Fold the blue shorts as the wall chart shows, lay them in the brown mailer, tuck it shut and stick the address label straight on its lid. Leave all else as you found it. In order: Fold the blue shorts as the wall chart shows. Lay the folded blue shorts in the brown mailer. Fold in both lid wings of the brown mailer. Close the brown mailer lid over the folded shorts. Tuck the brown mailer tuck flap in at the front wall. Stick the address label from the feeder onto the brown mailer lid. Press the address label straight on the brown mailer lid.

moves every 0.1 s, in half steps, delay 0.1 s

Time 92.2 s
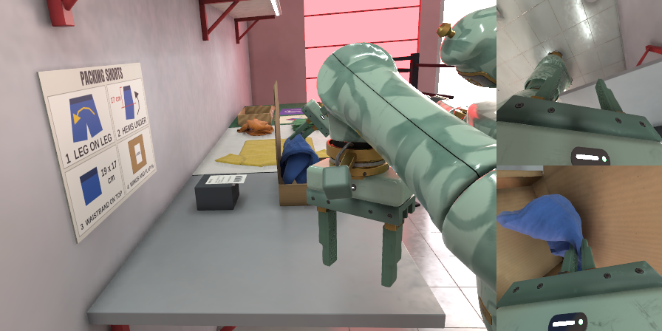C517 R531570532424564508436424506009e642553535 L530565349500600500425500566066e550535284

R523542502499500496500
R529540503499500496500
R531536502499500492500
R531536502498500488500
R529534501499500484500
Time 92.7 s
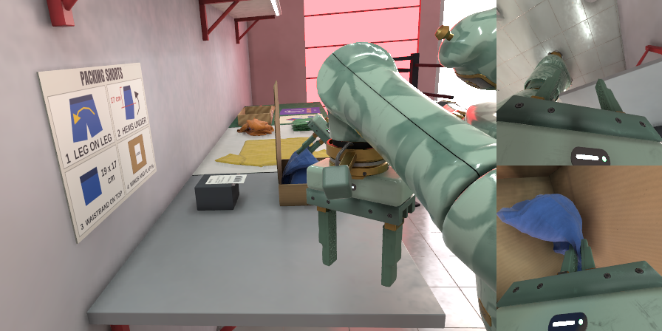C517 R537581532427567508433426507009e649556533 L530565349500600500425500566066e550535284

R531532500499500482500
R531530502497500482500
R529528503497500482500e502506500 Le500500498
R525526502499500482500
R523524502499500482500
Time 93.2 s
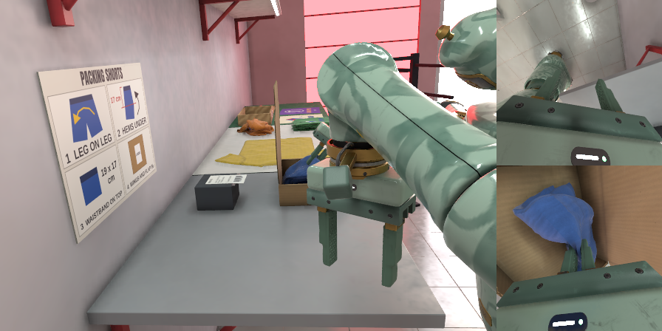C517 R545590533438578506422438508009e651557532 L530565349500600500425500566066e550535283

R523524502499500482500
R521522502499500482500
R518520501498500480500
R518518501499500482500
R518518501499500482500
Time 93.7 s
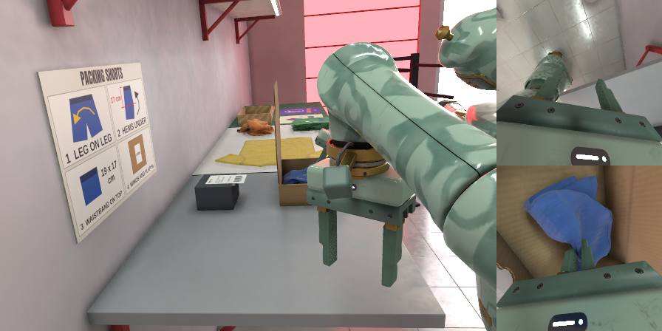C517 R551597533452588505413452509009e649556533 L530565349500600500425500566066e550535283

R516518501499500482500
R514516501499500482500
R514514501497500482500
R513510502497500484500
R508508501499500486500
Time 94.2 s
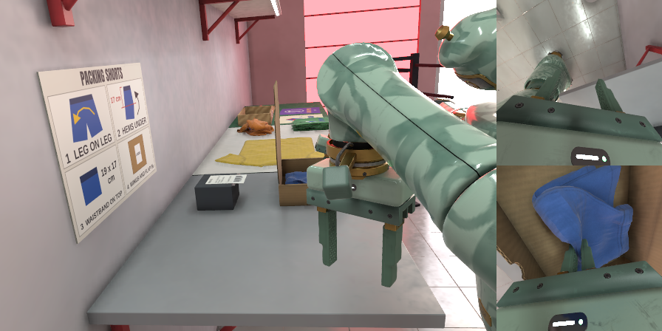C517 R555602534468595503406467510009e645555534 L530565349500600500425500566066e550535284

R506506501500500490500
R504504499501500492500
R504502499
hold
hold
